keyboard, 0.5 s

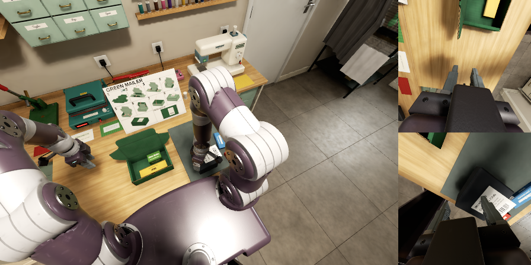R 5 747 302, -3 100 0, 36 1 93, 75. L -479 656 262, 1 100 0, 44 -1 -90, 32. Base. Camera 868, 0 84 54, 100 0 0

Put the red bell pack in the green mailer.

R> d120 w57 q34 j7 L> d1 w1
